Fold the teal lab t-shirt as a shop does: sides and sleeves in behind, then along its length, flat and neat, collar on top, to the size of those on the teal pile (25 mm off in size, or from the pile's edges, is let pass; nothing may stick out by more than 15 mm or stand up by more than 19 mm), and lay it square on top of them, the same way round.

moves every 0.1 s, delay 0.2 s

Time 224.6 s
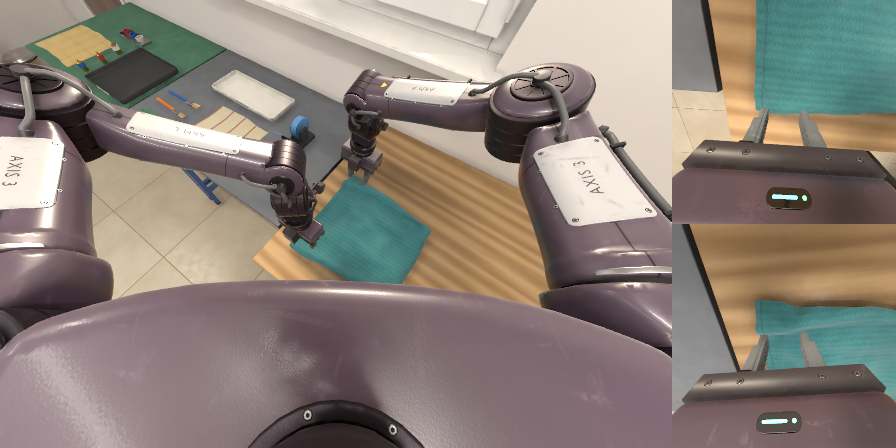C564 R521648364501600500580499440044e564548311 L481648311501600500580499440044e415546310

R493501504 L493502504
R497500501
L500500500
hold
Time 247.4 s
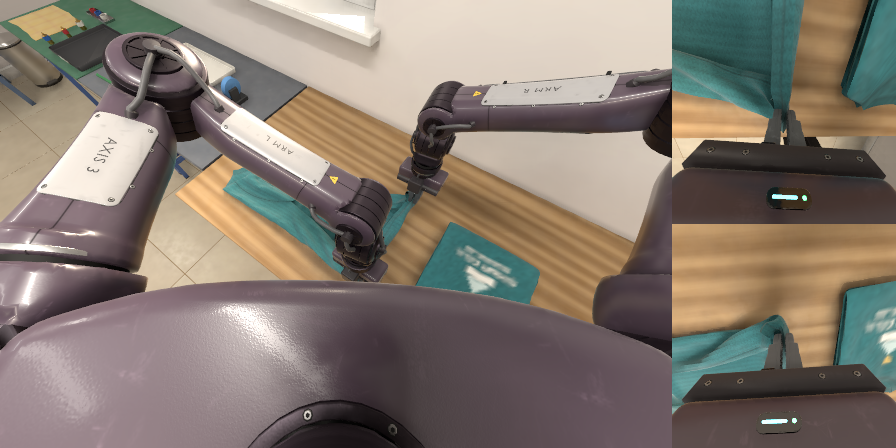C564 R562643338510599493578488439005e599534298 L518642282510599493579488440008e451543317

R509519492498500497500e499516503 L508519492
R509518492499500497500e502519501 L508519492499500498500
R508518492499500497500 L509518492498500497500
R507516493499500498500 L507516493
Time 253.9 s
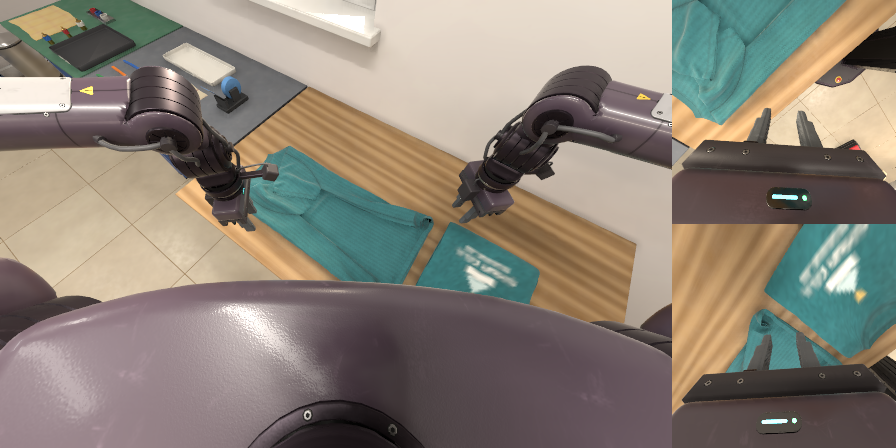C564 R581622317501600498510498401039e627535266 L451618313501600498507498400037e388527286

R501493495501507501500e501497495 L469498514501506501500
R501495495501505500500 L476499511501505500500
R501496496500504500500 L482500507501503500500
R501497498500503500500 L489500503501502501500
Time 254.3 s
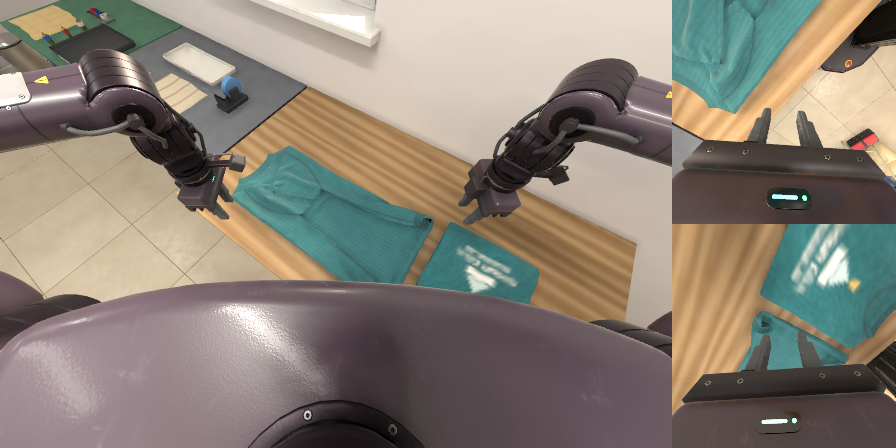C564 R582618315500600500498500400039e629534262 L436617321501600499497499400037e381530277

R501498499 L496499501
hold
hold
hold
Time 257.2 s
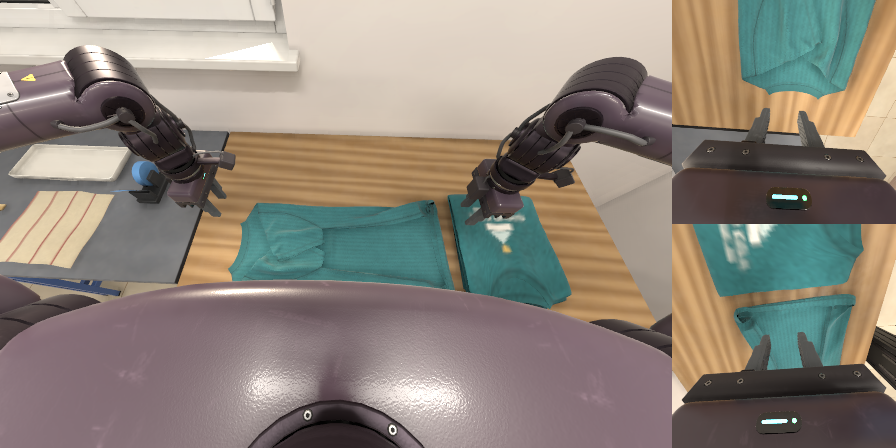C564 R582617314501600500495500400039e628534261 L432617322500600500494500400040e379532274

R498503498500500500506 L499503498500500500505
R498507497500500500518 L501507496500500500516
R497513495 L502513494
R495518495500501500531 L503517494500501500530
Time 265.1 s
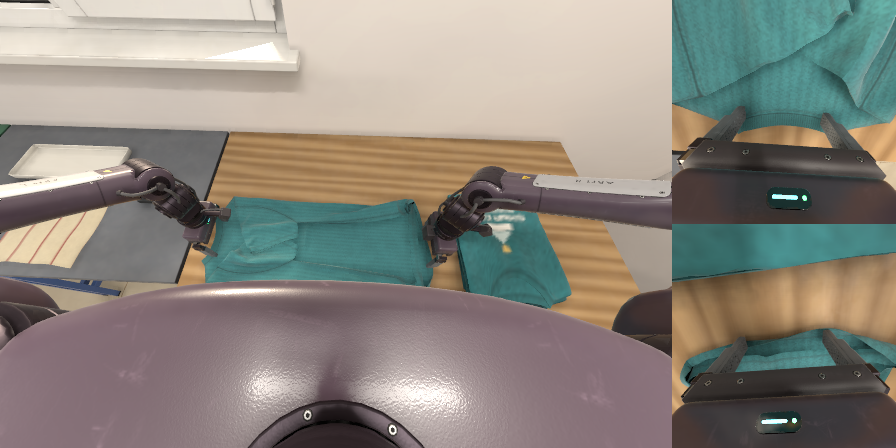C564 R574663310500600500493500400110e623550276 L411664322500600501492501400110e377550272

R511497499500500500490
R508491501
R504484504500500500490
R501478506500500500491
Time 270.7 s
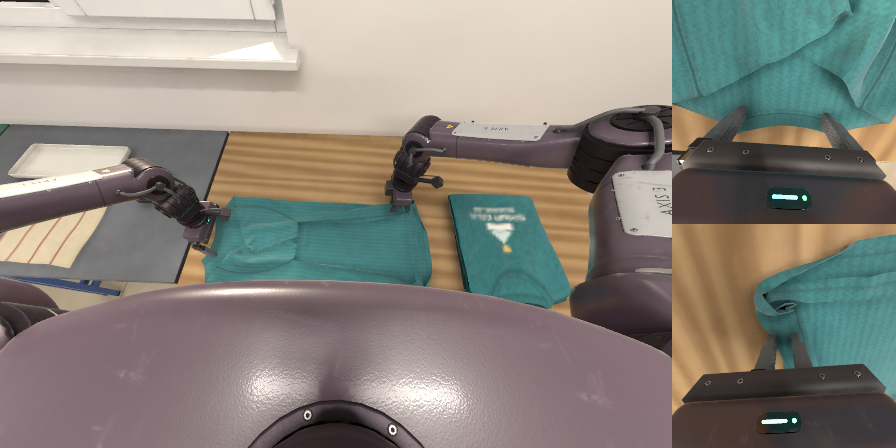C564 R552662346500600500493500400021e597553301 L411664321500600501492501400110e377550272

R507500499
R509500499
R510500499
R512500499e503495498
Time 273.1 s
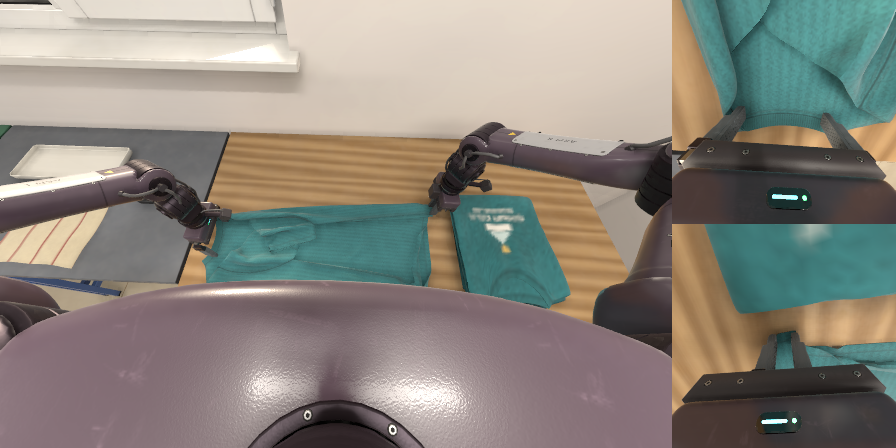C564 R585664344499600500493500400020e613551289 L411665322500600501492501400110e377550272

R500485496500500499506e502491498
R498488496e502494499
R497491495500500500506e502496498
R496491495
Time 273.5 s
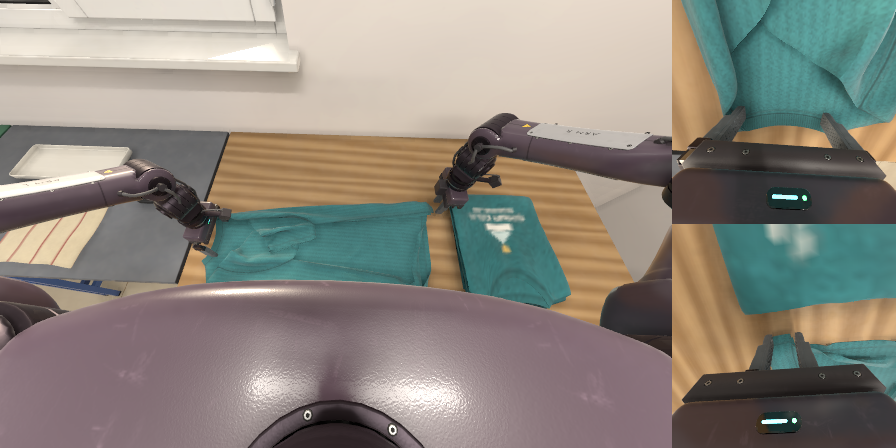C564 R586656342500600500493500400031e615547287 L411665322500600501492501400110e377550272

R494492493500500500505
R491493493
R489493492500500500506
R488493492
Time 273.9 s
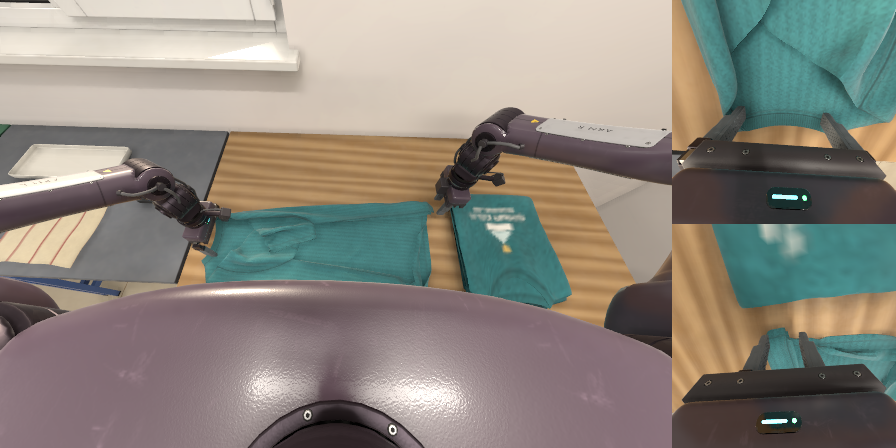C564 R585653341500600500493500400042e616545285 L411664322500600501492501400110e377550272

R487494491500500500504
R486496490
R485497491499500500504
R485497491
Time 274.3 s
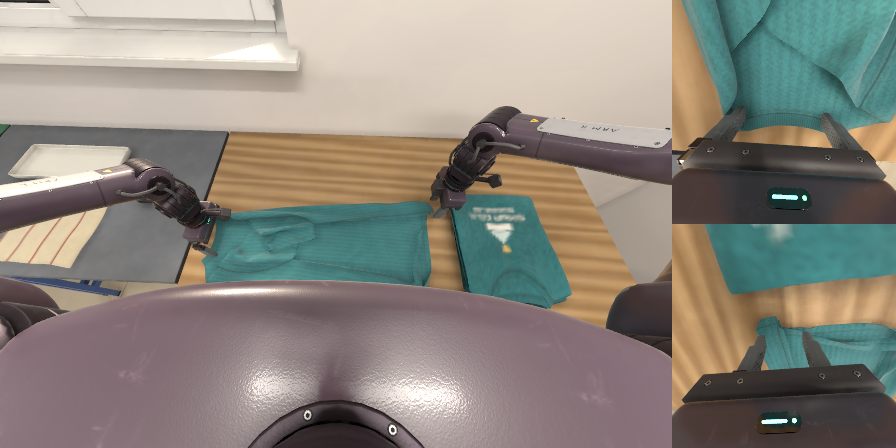C564 R579650337500600500493500400052e617544284 L411664322500600501492501400110e377550272

R486498491500500500503
R488499493
R490499494
R492499495
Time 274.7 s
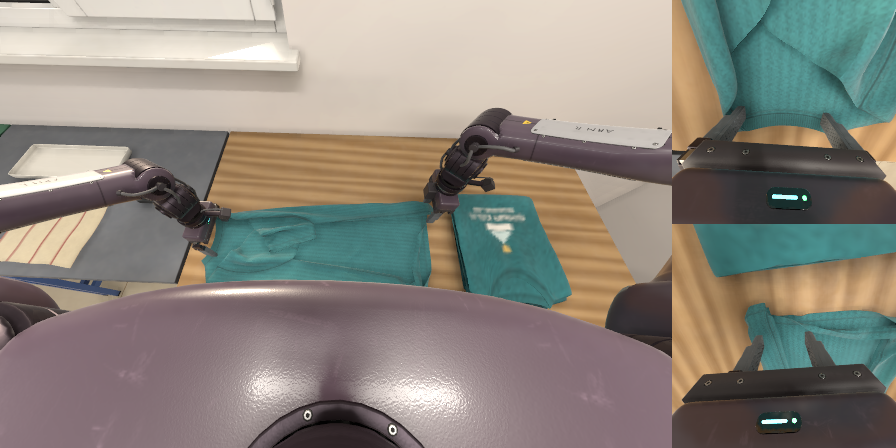C564 R573649333500600500493500400059e617544285 L411664322500600501492501400110e377550272

R494499497
R497499498
R499500499
hold
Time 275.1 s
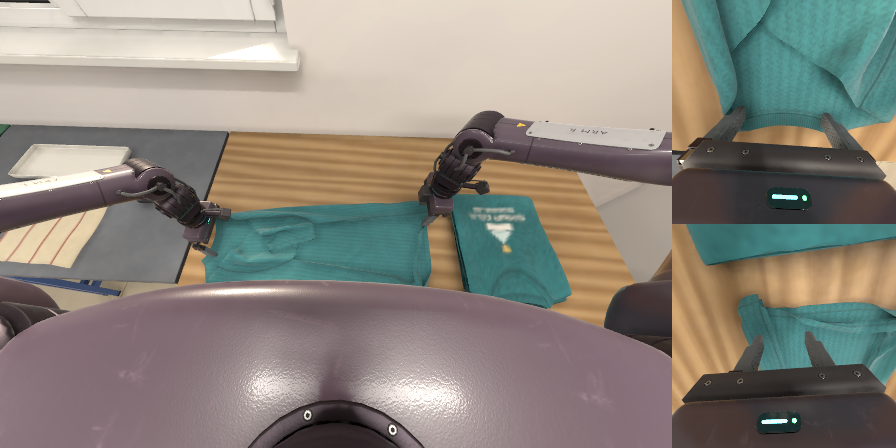C564 R570648331500600500492500400059e616544286 L411664322500600501492501400110e377550272

hold
R499499498 L499500498
R499498496 L499496498
R499497493 L500490498
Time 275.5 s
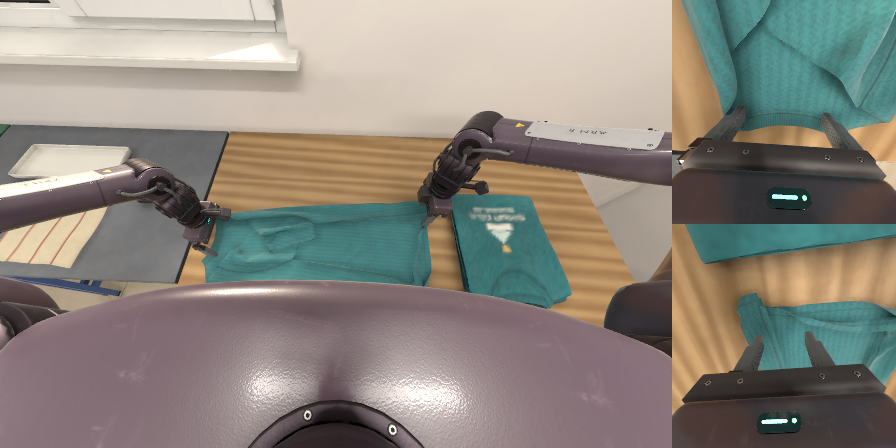C564 R569649331500600500493500400059e616544286 L411664322500600501492501400110e377550272

R499497491500500500497 L501484498
R499497489 L504480498
R499497487 L507478497
R498497486 L514476495499499500500
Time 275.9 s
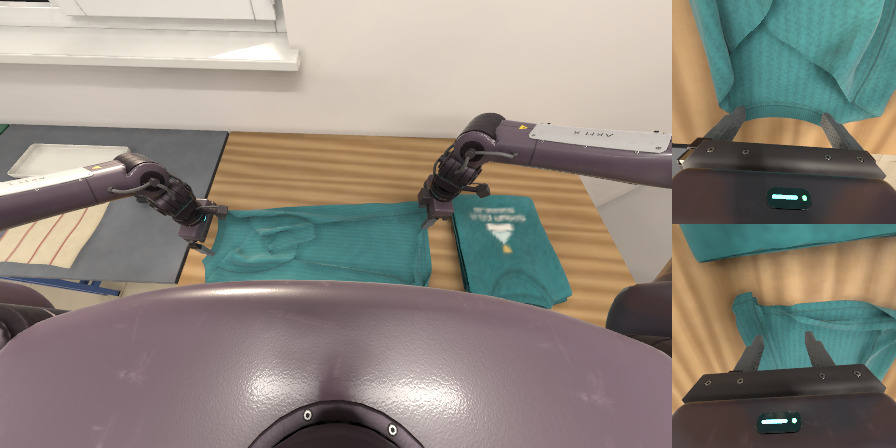C564 R569648328500600499493499400059e617544284 L411659321500600500492500400110e376549269

R498497485 L520476493
R497497484500500500494e503497496 L526480492
R497497484500500500491e502497497 L529485491
R496498483e502499497 L529490491
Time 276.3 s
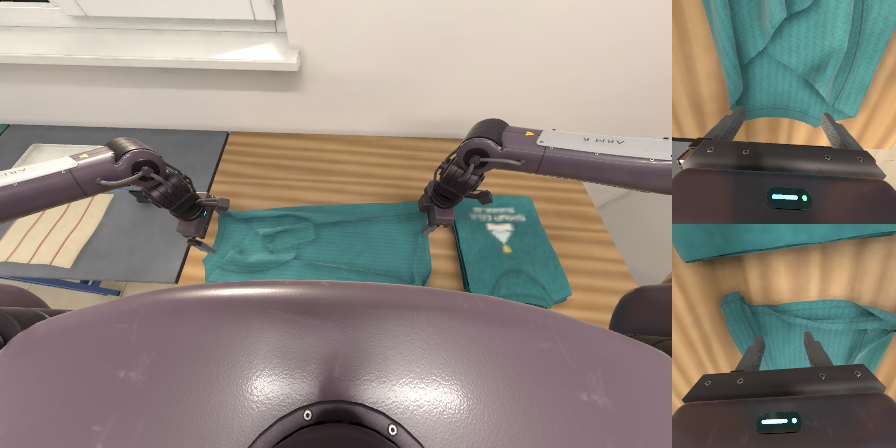C564 R568646322500600500493500400050e619544281 L418649319500600500493500400110e376548267

R496498483500500500497 L528494492e507497518
R496498484 L529496492e509496521
R496498484500500501497 L531497492
R496499483 L532498491
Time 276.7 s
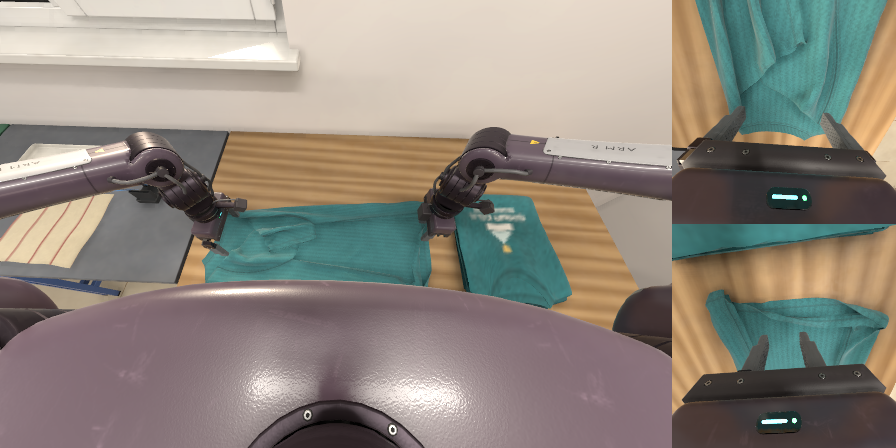C564 R566645315500600500493500400044e621543279 L430646315500600500493500400110e377547272

R496499483500500500497 L533497491
R495499484 L534497492
R495499484500500500497 L534497492
R495499484 L534498491e521500529
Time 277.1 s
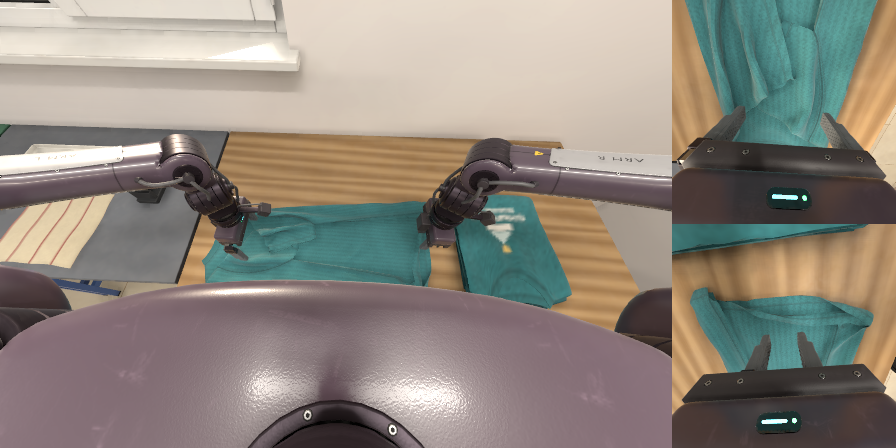C564 R564645308500600500492500400038e622543277 L445644312500600500493500400110e382546282

R495499484500500500497 L535498491e523499530
R495499484 L535498492e527500529
R495500484 L535498492
R495500484 L535499492
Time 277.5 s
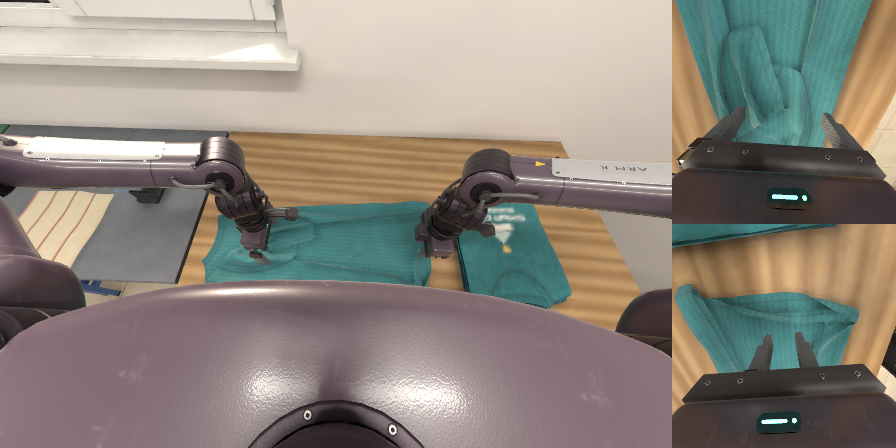C564 R561645302500600500492500400032e623544276 L460644308500600500493500400110e392547294

R494500484500500500496 L534499492
R494500485 L534499492
R494501485 L533499492e538491522
R493502485 L532499493e537490519
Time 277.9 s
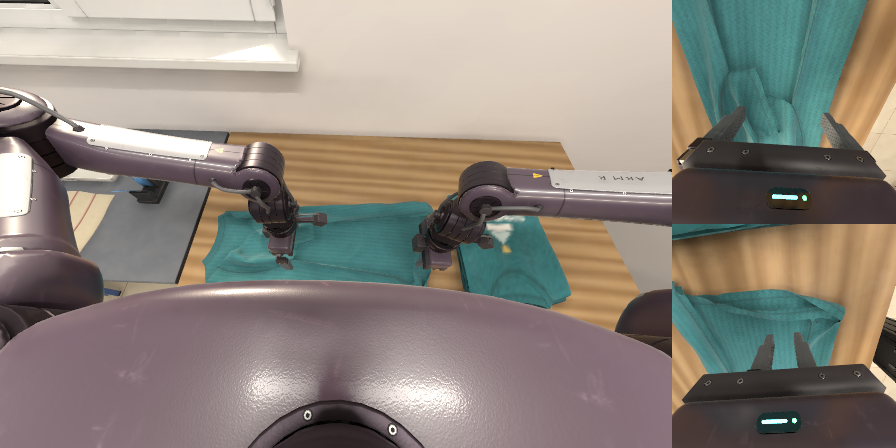C564 R559645295500600500492500400028e623545276 L475644305500600499493499400110e405549306

R493503485500500500497 L532499494e534499515
R492503485 L534503492499500499500e534507512
R492504485 L535508493e537511510
R492505486 L534511493499500500500e538513508
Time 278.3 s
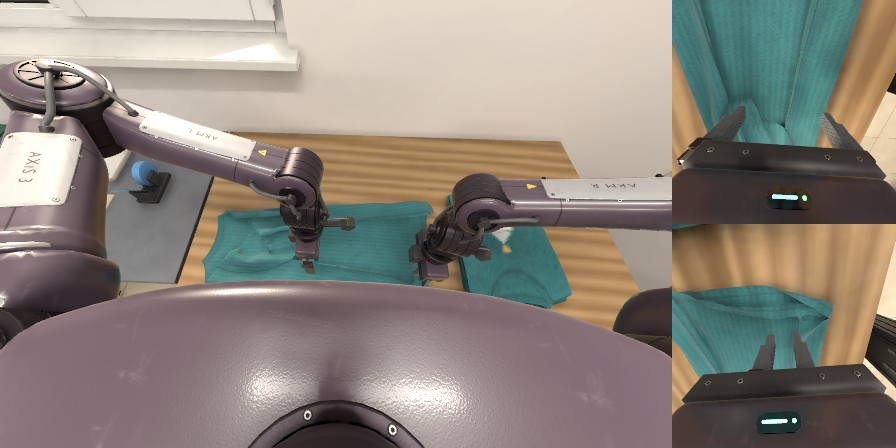C564 R556646289500600500492500400025e622546277 L490643302500600499493499400110e421546314

R492506486500500500497 L532514493e534512506
R492506486 L526516494
R492505487 L520517496
R492505488 L513517498
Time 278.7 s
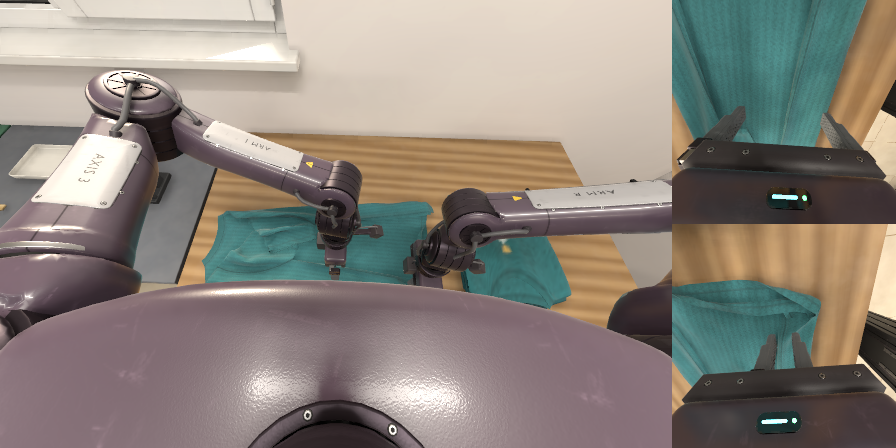C564 R552649283500600500492500400022e620549280 L505649299500600498493498400110e438552317

R492504489 L507518498
R493504491 L504518499
R495503493 L502517499
R496502494 L501513499
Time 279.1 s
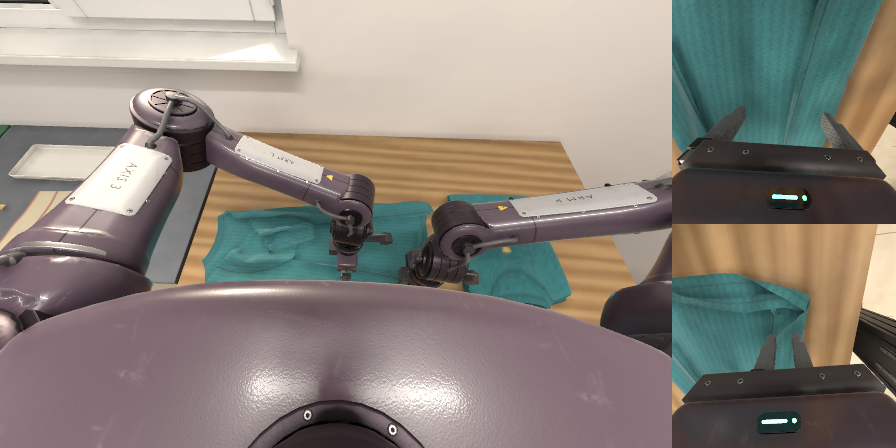C564 R549651278500600500492500400022e617551283 L510658298500600498493498400110e446557317

R497501496 L500509499
R498501498 L499504499
R499500499 L499501499
hold
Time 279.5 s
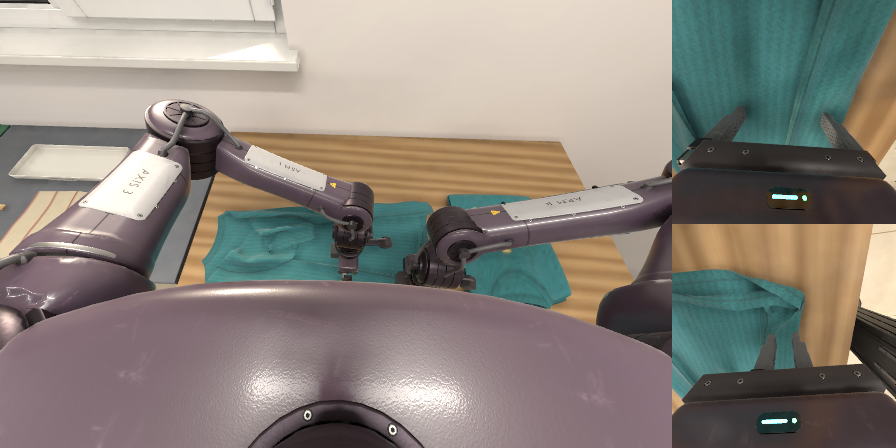C564 R548652277500600500492500400022e615553285 L511663298500600498493498400110e447561316

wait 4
R498500499
hold
hold
hold
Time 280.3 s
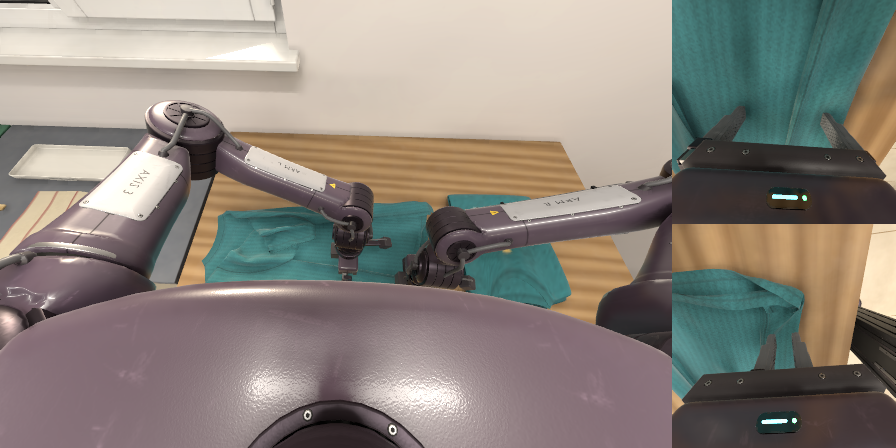C564 R548653277500600500492500400022e615553285 L511663298500600498493498400110e447561316

L499500499
L499502499
L499503499
L499503499
L499503499
L499503499
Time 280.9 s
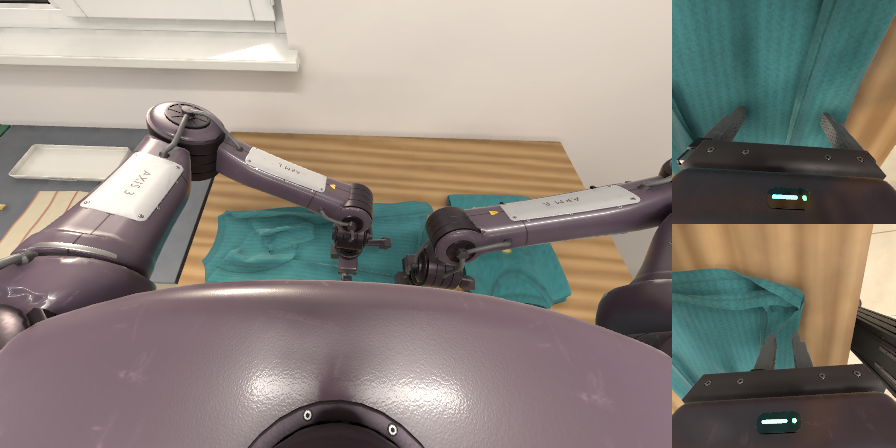C564 R548653277500600500492500400022e615553285 L511664298500600498493498400110e447562316

hold
hold
hold
hold
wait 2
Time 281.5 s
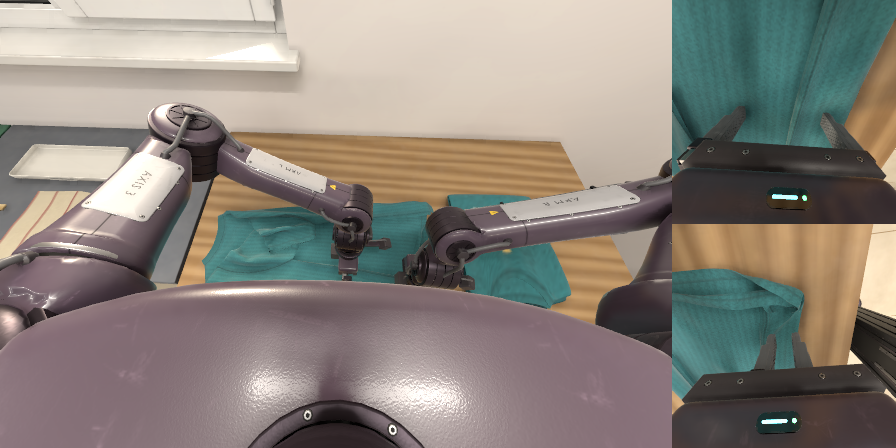C564 R548653277500600500492500400022e615553286 L511664298500600498494498400110e447562316

R498502500
R496505501
R496508501
R496509502e493502506
R497510501e494504504
R499510500e496505501
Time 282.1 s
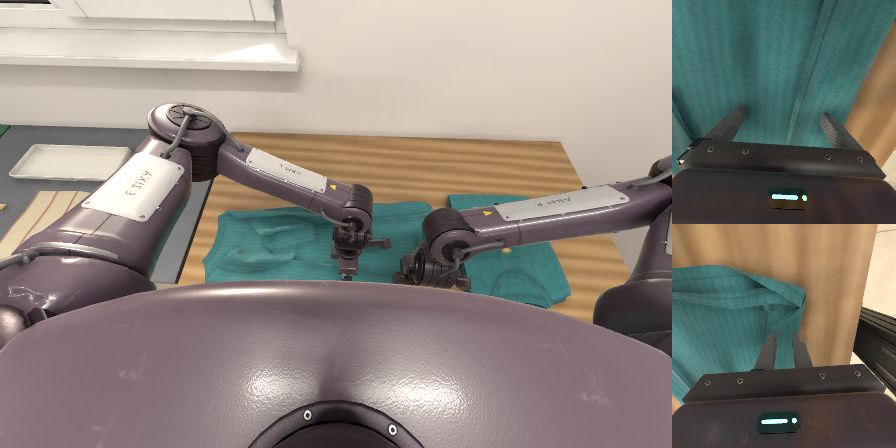C564 R547655277500600500492500400022e614555287 L511664298500600498494498400110e447562316

R500510500e499505499
R502510500
R503509500
R502506499e504506494
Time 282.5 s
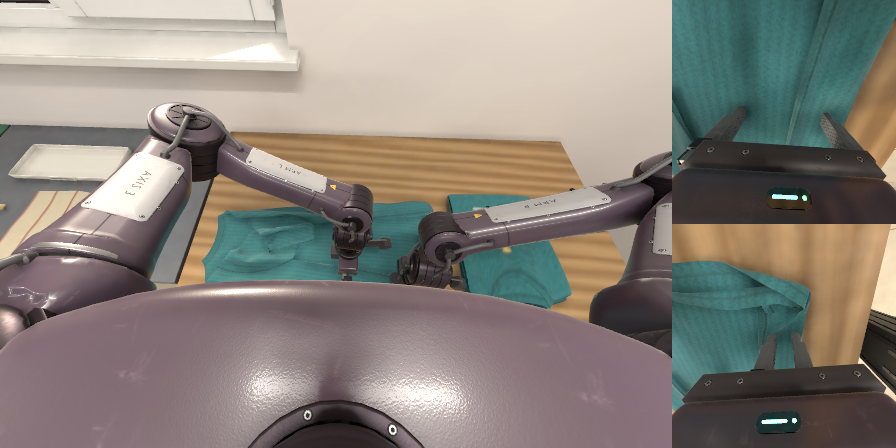C564 R546660278500600500492500400022e612557288 L511664298500600498493498400110e448562316

R502503499e505507492
R503500500e506505491
R504499500
R506500499
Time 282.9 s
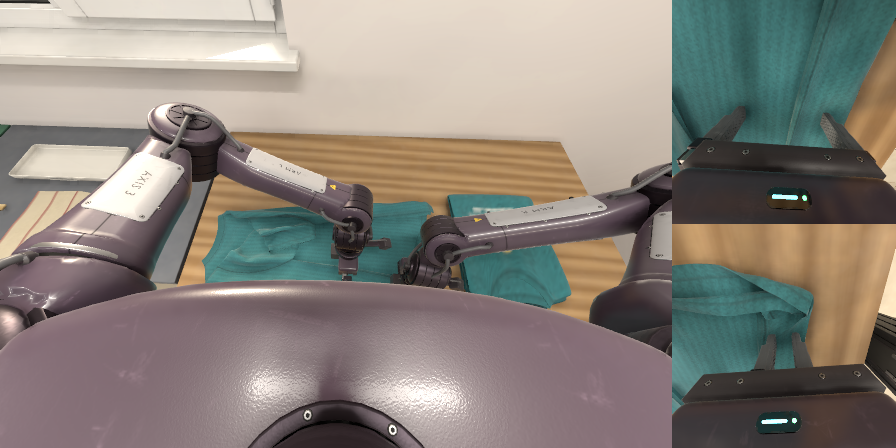C564 R548663278500600500492500400022e614559285 L511664298500600498494498400110e447562316

R508500498
R509499498
R510500499
R512500499e511500482
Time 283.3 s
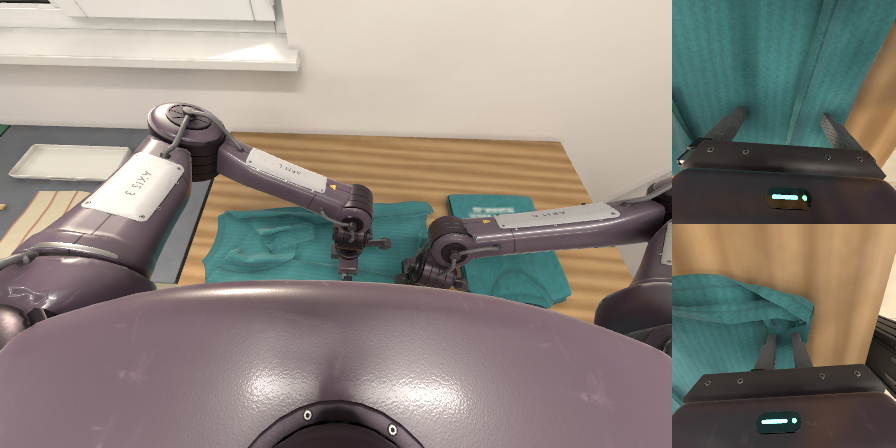C564 R551663278499600500492500400022e618559281 L511664298500600498494498400110e447562316

R514500499e514501477
R515500498e513498478
R515499498e511495480
R515499498
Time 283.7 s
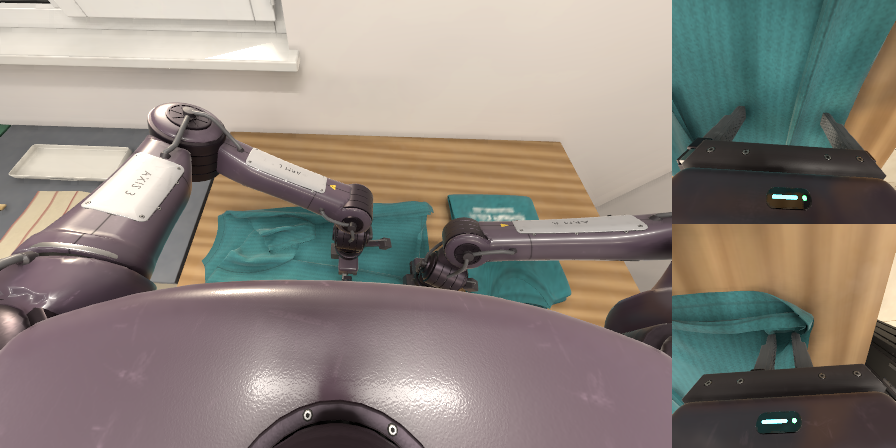C564 R556663277499600500492500400022e623559273 L511664298500600498494498400110e447562316

R515499498
R515500498
R516500498
R517500498500500499500e508498476
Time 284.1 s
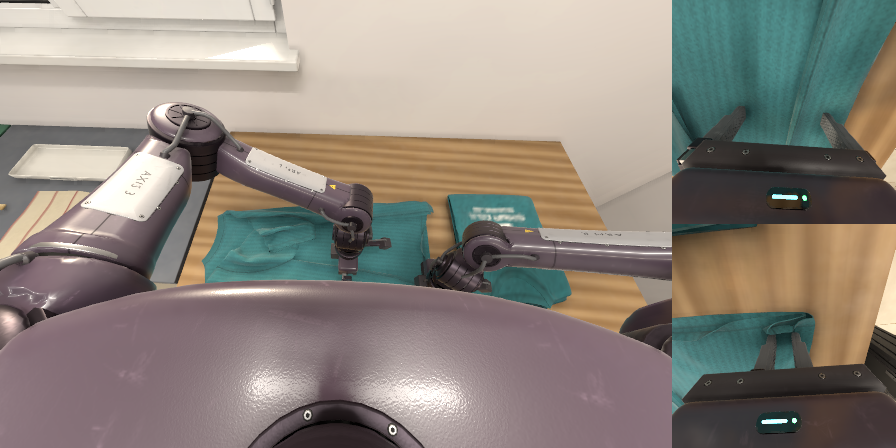C564 R563663277499600500492500400022e628556264 L511664298500600498493498400110e447562317

R518500498
R519500498
R517500499
R515499499
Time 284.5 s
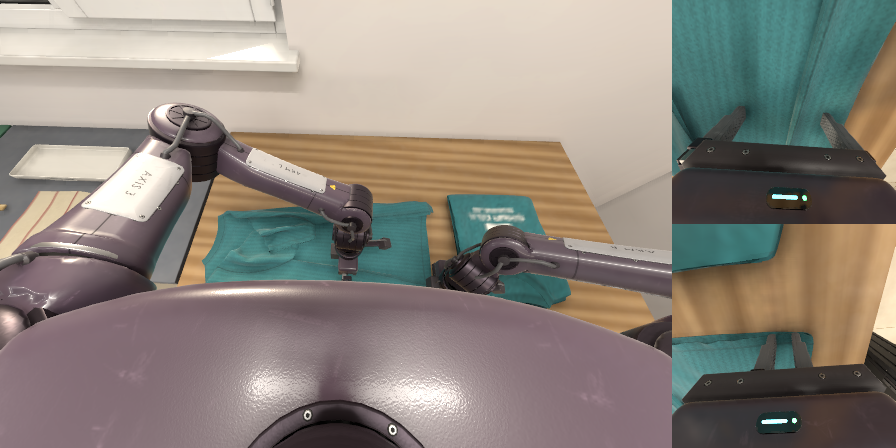C564 R571663276500600500492500400022e631555253 L511665298500600498494498400110e447562317

R511497499
R507494499500499500503
R504488501
R503483502501500500508
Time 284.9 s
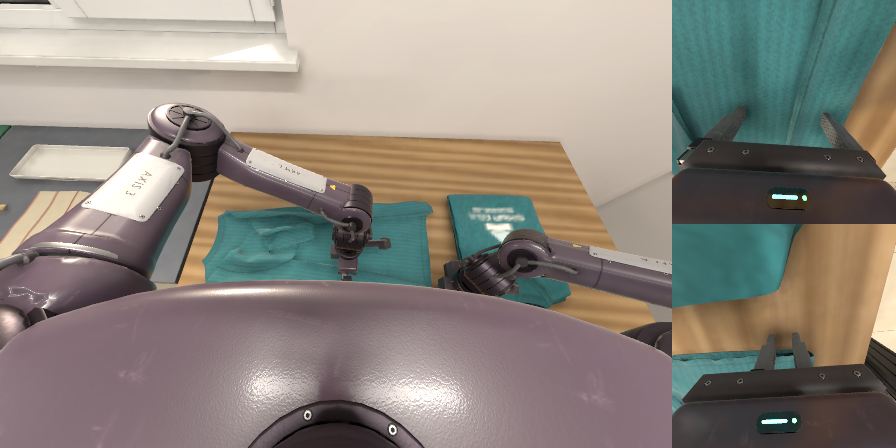C564 R578663276500600500492500400022e633552245 L511665298500600498494498400110e447562317

R501483503
R499486504500500499506
R496489507
R493491509500500500506
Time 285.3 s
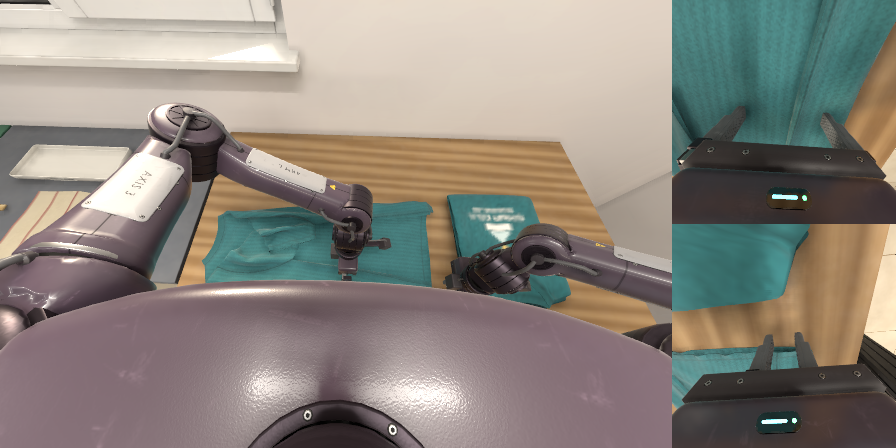C564 R579657277500600501493500400030e633550240 L511665298500600498494498400110e447562317

R491491511
R490491512500500500507
R488492513
R487494513500500500506
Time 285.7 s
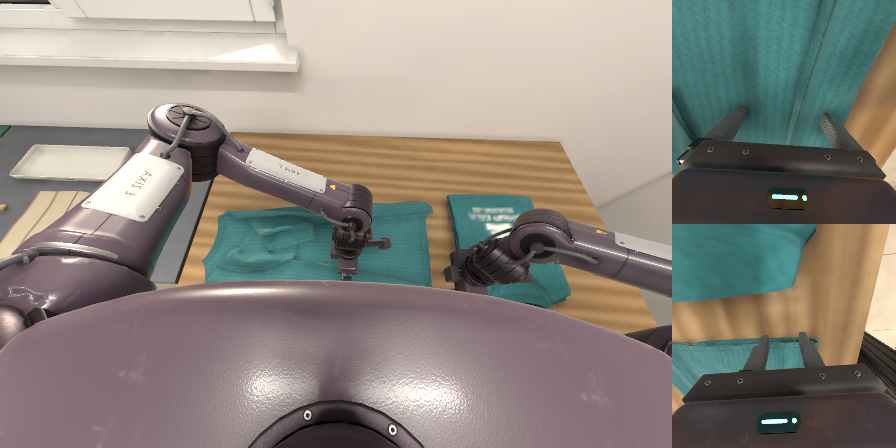C564 R577652281500600500493500400042e633550244 L511665298500600498494498400110e447562317

R487495514
R487495513500500500506
R487497513
R488498512
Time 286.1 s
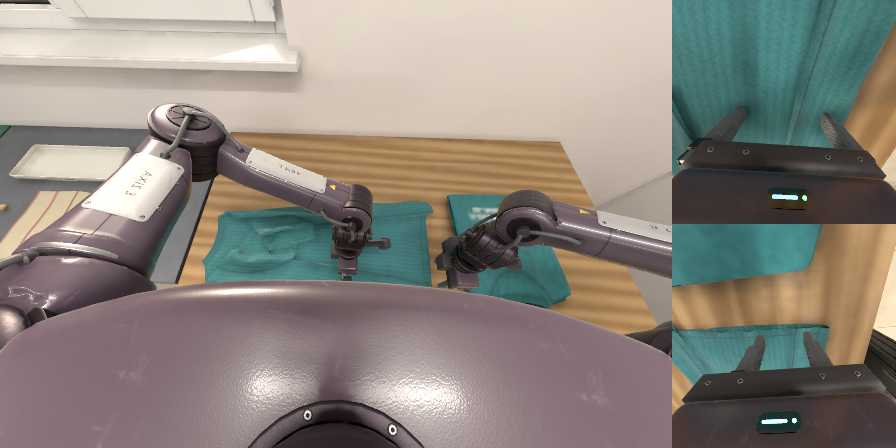C564 R572650287500600500493500400055e631551254 L511665298500600498494498400110e447562316

R488499511e491500522
R488500511500500500504e492497522
R489500511e491500519
R489501509
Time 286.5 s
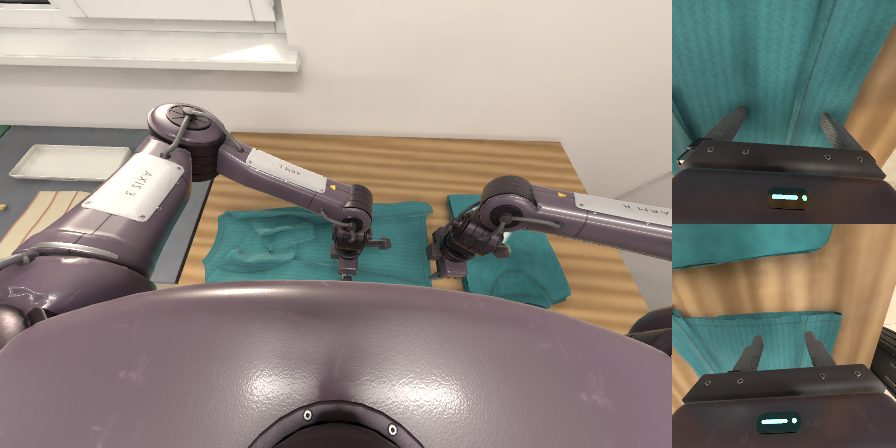C564 R567649293500600500493500400061e628552263 L511664298500600498493498400110e447562316

R489502509
R489501509500500500504
R491501508
R492502506
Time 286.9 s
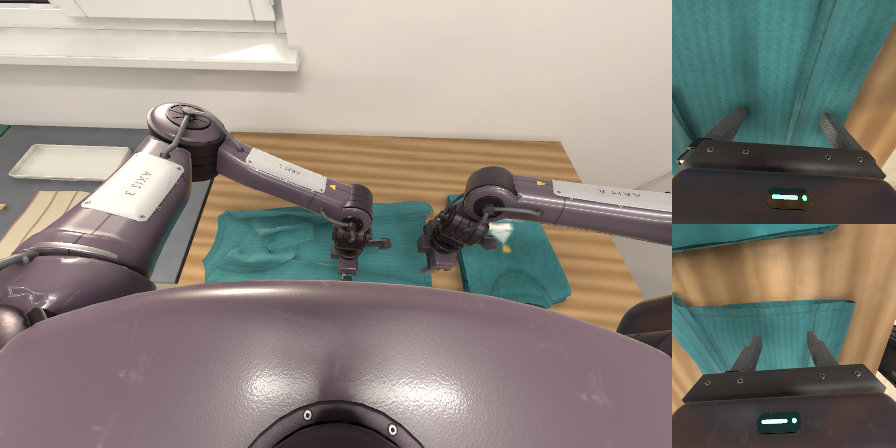C564 R563649297500600500493500400065e625552271 L511664298500600498494498400110e447562316

R492502505
R493502504
R495501503
R497501502
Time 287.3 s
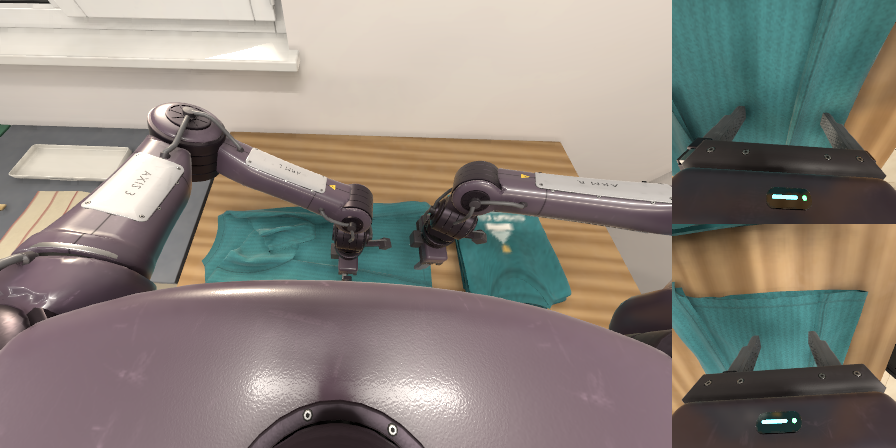C564 R559650301500600500493500400069e622553276 L511664298500600498494498400110e447562316

hold
hold
hold
R500498501 L498499499
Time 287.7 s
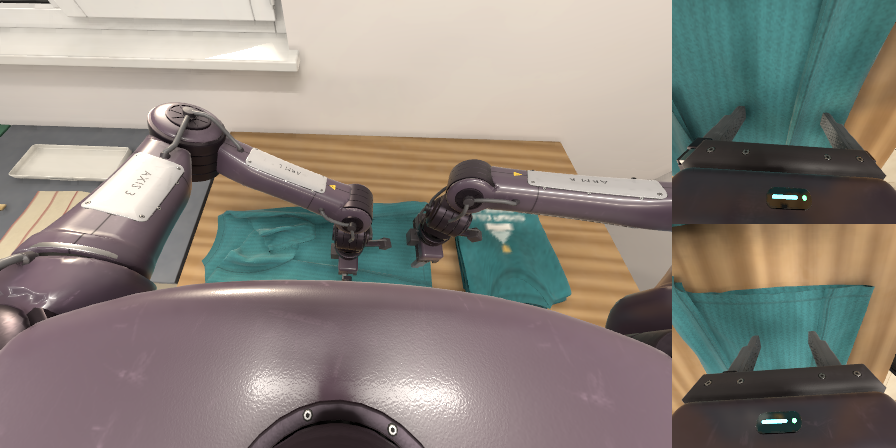C564 R558651302500600500493500400069e621554278 L511664298500600498494498400110e447562316

R500498503500500500497 L498495499
R500497506 L499488499
R501496509 L499482499
R502495511 L496479500
R502496512 L493477502
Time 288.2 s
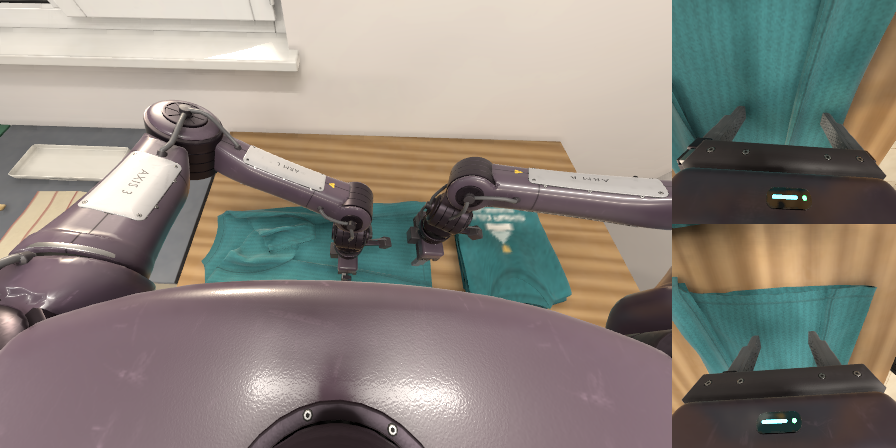C564 R558651303500600500493500400069e621553277 L511662298500600498494498400110e446561316

R503496513500500500495 L486476505500501500500
R503496514500500500492 L480476507501501500500
R503496515 L476480508
R503497515501500499497 L474485508e474485497
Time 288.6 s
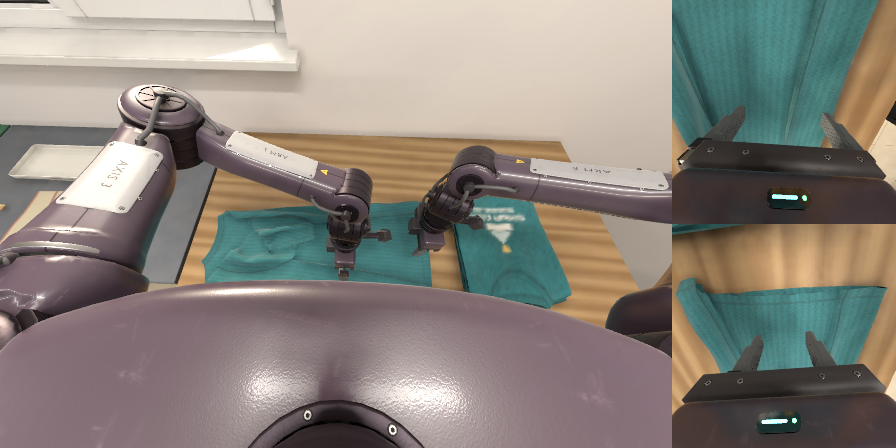C564 R560649309500600500493500400061e620552278 L507652299500600498493498400110e442555317

R503498514 L475490508
R503498514500500500497 L476493508
R504498515 L476495507
R504498514500500500497e496495506 L476496508
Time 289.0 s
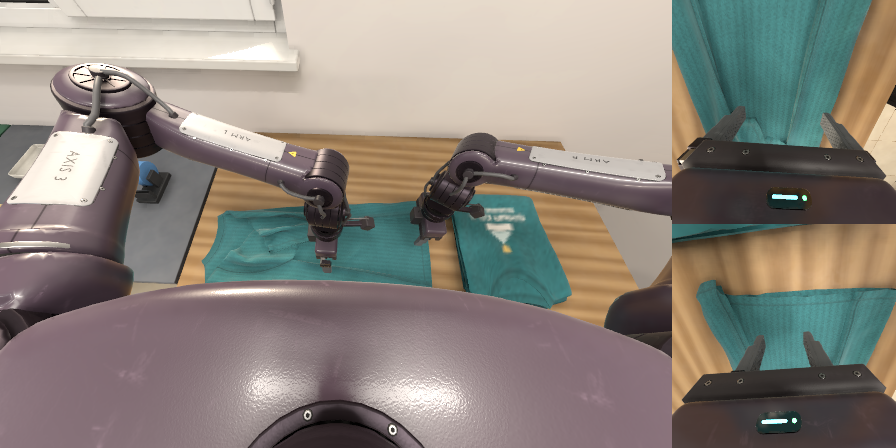C564 R562648316500600500493500400055e620552280 L497645303500600499493499400110e430549316

R503499514 L475497508
R503499514 L474497508
R504500514 L473497509
R504500514501500500496 L473497510
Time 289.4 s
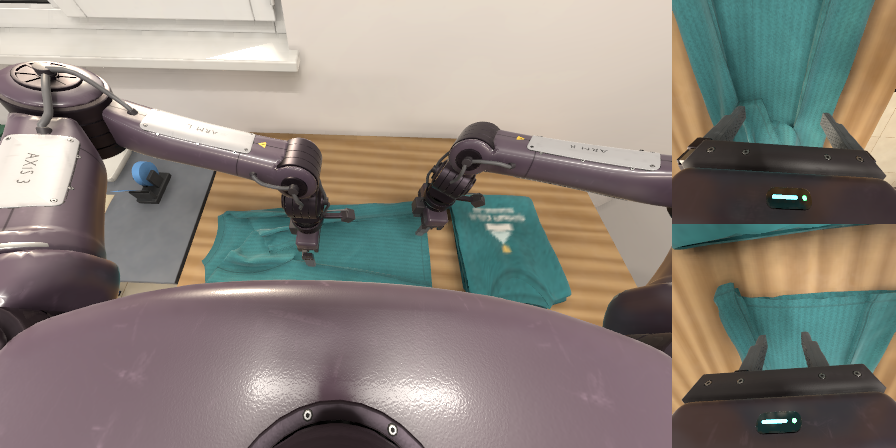C564 R564648323500600500493500400049e618550282 L487643307500600499492499400110e419547313

R504501514 L472497509
R504502514500500500497 L471498509
R504502513 L471498510e478493485
R504503513 L471498510
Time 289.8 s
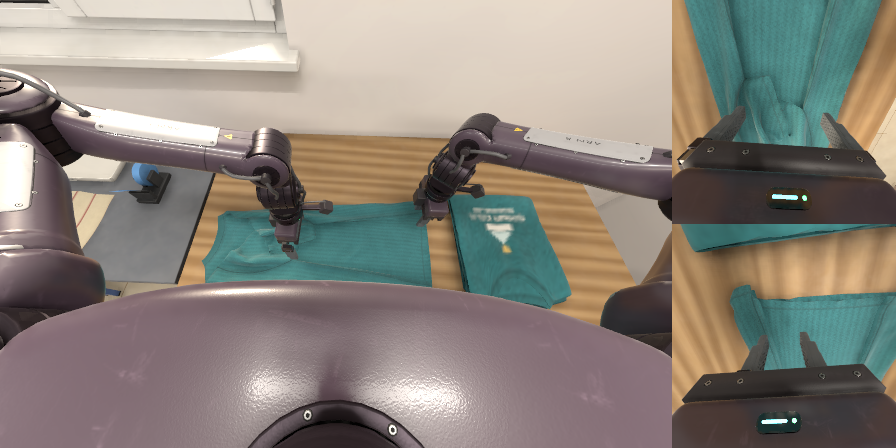C564 R566648329500600500493500400045e617551284 L475642312500600499493499400110e407545307

R504503513 L471499510
R504503512500500500497 L472499509
R504503511 L475499508
R504503509 L479499507
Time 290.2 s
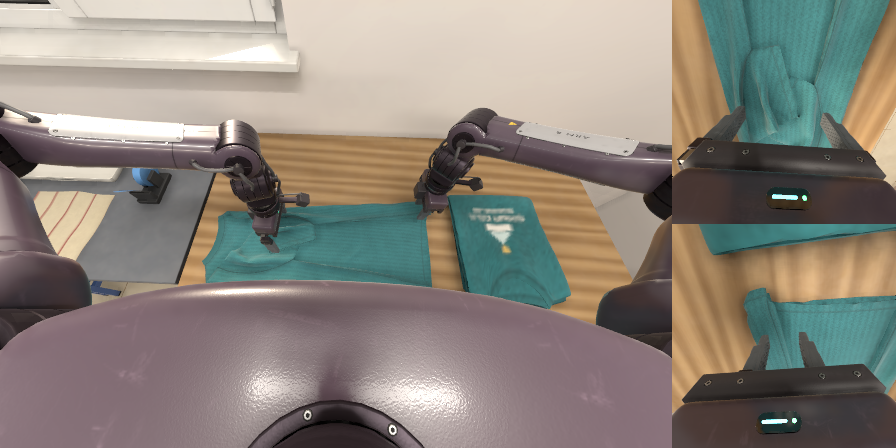C564 R568650336500600500493500400042e615551286 L462642317500600499493499400110e397543300

R503502506 L484499505
R502501504 L489500503
L495500501
hold
